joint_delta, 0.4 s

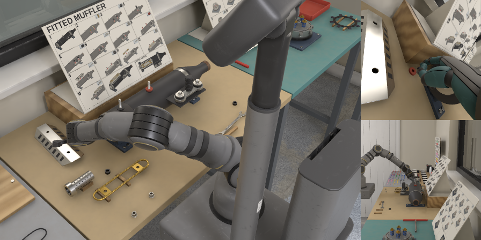R joints -57 51 -42 91 -23 38 97, 560 103 855, 10 -12 -99, 64 -75 16, 0, tips 28 66 79, 25 92 102, 5 34 54. Torso joints 523. Base. Camera -328 648 1828, 51 -55 -66, -74 -68 0

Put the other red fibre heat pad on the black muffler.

R506535506494506480519500t500500500i500501499m500500500 B500500500
